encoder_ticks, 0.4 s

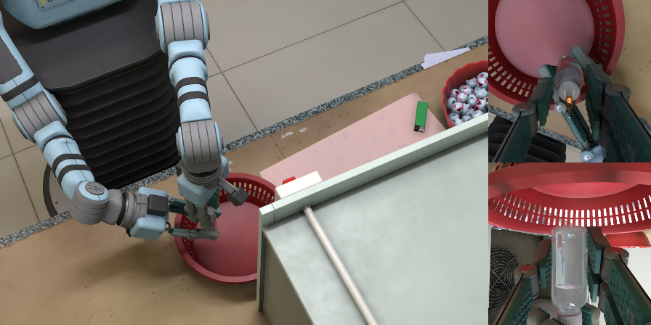R joints 35 -11 68 47 -72 -65, 550 52 109, 37 81 -45, -91 41 0, 29. L joints 82 -17 16 -2 -98 -133, 550 52 172, 0 0 -100, 49 -87 0, 31. Torso joints 290. Camera 1103 -139 1304, -46 22 -86, 44 90 -1
2444,1925,2818,2578,1233,1312,29,2977,1849,2234,2022,928,529,31,290

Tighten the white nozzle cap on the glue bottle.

2444,1925,2818,2578,1232,1313,0,2983,1849,2223,2024,931,533,1,290
